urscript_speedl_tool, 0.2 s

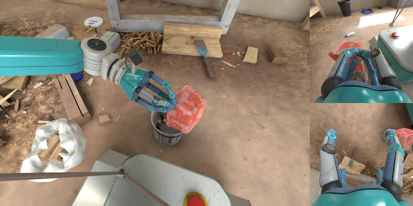R 339 110 315, 1 100 0, -95 0 33, 126, tips 0 -73 123, 72 0 123, 0 72 123, -72 0 123. L 37 296 199, 84 26 -47, -23 -62 -75, 0, tips 0 4 121, 7 0 123, 0 -10 124, -6 0 122. Camera 587, 0 83 56, 100 0 0

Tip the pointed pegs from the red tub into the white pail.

speedl(in_tool([0.000, 0.000, 0.000, 0.00, 0.00, 0.00]), a=5) # right
rq_move(0) # right
set_thumb([0.000, 0.000, 0.000]) # right
set_index([0.000, 0.000, 0.000]) # right
set_middle([0.000, 0.000, 0.000]) # right
set_ring([0.000, 0.000, 0.000]) # right
speedl(in_tool([-0.004, -0.021, -0.038, -0.26, 0.26, -0.12]), a=5) # left
rq_move(255) # left
set_thumb([0.000, 0.000, 0.000]) # left
set_index([0.000, 0.000, 0.000]) # left
set_middle([0.000, 0.000, 0.000]) # left
set_ring([0.000, 0.000, 0.000]) # left
